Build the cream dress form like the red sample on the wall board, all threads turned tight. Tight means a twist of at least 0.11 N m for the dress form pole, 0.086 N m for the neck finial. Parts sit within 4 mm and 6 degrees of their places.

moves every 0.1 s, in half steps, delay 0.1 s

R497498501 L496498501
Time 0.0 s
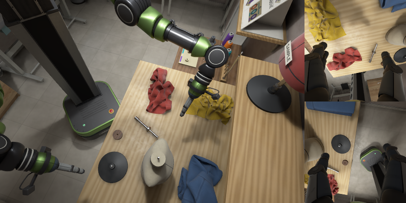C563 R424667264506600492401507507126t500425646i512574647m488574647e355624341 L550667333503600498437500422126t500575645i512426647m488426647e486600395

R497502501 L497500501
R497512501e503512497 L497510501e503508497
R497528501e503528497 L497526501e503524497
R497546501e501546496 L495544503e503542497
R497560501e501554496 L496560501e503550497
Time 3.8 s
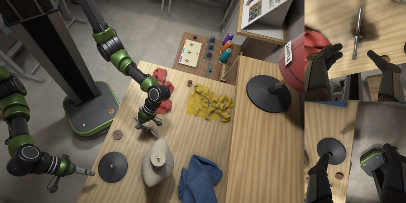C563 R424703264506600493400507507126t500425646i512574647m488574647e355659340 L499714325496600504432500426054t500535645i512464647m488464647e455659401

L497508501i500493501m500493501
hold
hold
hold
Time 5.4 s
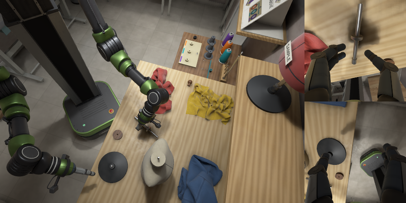C563 R424703264506600493400507507126t500425646i512574647m488574647e355659340 L498720325496600504432500427043t500530646i512471647m488471647e455659401

L496550501t500494498i500504499m500504499
L497538501t500496500i500504500m500504500
L497526501t500495500i500505500m500505500
Lt500497500i500505500m500505500
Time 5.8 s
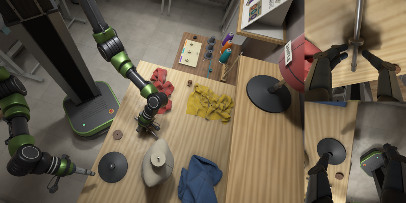C563 R424703263506600493400507507126t500425646i512574647m488574647e355659340 L498728325496600504430500428031t500524645i512476647m488476647e455658400

Lt500497499i500503499m500503499
Lt500492497i500506498m500506498
Lt500499500i500501500m500501500
Lt500497500i500503500m500503500
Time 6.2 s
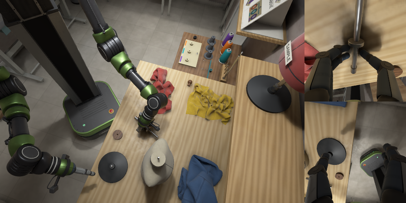C563 R424703264506600493400507507126t500425646i512574647m488574647e355659341 L498729325496600504430500428020t500518644i512481645m488481645e455658400

Lt500499502i500502501m500502501
Li500503501m500503501
Lt500497501i500504501m500504501
Lt500495500i500505500m500505500
Lt500495500i500506500m500506500
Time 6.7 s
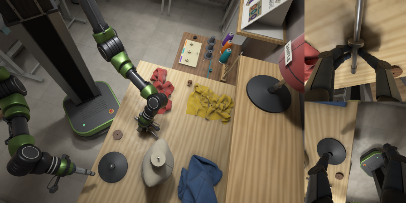C563 R424703264506600493400507507126t500425646i512574647m488574647e355659341 L498729325496600504430500428015t500516646i512484647m488484647e455658400

Lt500495500i500506500m500506500
Lt500496499i500503499m500503499
Lt500492496i500506497m500506497
Lt500487493i500509495m500509495
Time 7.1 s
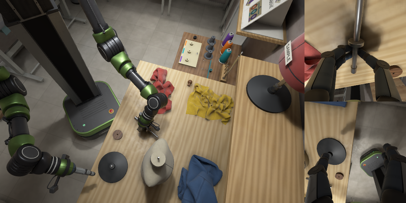C563 R424703264506600493400507507126t500425646i512574647m488574647e355659340 L498729325496600504430500428010t500514646i512487647m488487647e455658400

Lm500510496
Lt500487495i500511496m500511496
L499488502
L497478501t500488496
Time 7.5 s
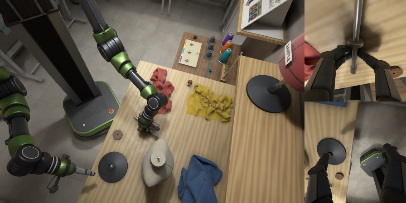C563 R424703263506600493400507507126t500425646i512574647m488574647e355659340 L498729325496600504430500428009t500512645i512487647m488487647e455658400

L497460501t500488495
L497446501
L497444501
L499452502
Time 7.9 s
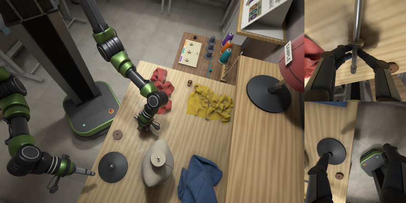C563 R424703264506600493400507507126t500425646i512574647m488574647e355659341 L498724325496600504430500428009t500512645i512487647m488487647e455658400

L499468502
hold
hold
hold
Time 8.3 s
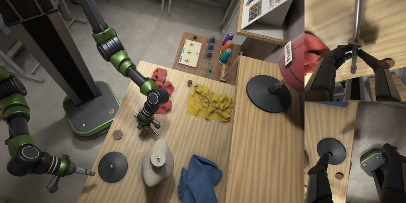C563 R424703264506600493400507507126t500425646i512574647m488574647e355659341 L498719325496600504430500428009t500512645i512487647m488487647e455659400

hold
R500502506497494497500t500504500i500496500m500496500 L497482501
R501506511491488495500t500512500i500488500m500488500 L496462501497500497500
R500512519480474489500 L484430497488504492500
R499514523471460486500t500511499i500490499m500490499 L469404492473510485500
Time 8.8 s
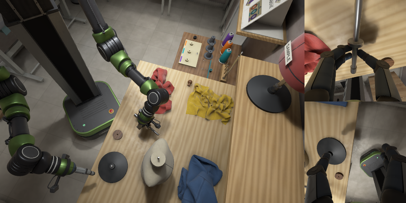C563 R424704264507599492400508505121t500430646i512568647m488568647e354660341 L498717325496600504431500428009t500512645i512487647m488487647e454659401

R496516526462446481500t500511499i500490499m500490499 L445396482458516475500
R493516527457438477500t500511500i500489500m500489500 L423402472442522466500
R493516527453434476500t500512500i500488500m500488500 L405422462431524460500
R494516525452434474500t500513500i500487500m500487500 L396438457426528457500
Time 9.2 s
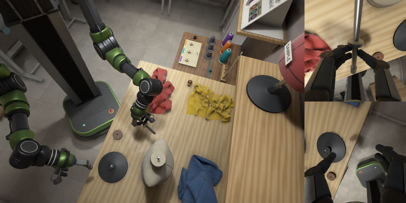C563 R424706267519596478403514479092t500445645i512554646m488554646e349663348 L492704322507599486426495433009t500512645i512487647m488487647e447663408

R494514523451432475500t500512500i500488500m500488500 L394454452422528455500
R495514522451432475500t500512500i500488500m500488500 L394466450422528455500
R495514522451432475500t500512500i500488500m500488500 L396478445420528455500
R498516520452432474500t500512500i500488500m500488500 L399486441420528455500
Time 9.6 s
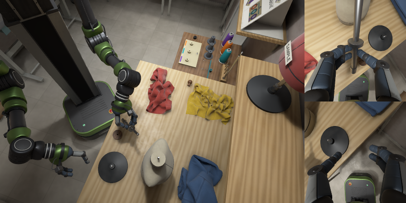C563 R424708270541585466419516444063t500459645i512540647m488540647e343666354 L477695314523582447415490448009t500512645i512487647m488487647e432669423

R500518519454432474500t500508500i500493500m500493500 L404494433420528455500
R503520516453432476500t500507498i500494499m500494499 L410502422422528455500
R513524513451432475500t500503500i500497500m500497500 L427514402427526459500
R523532508453434476500t500506499i500496499m500496499 L446528383437522462500
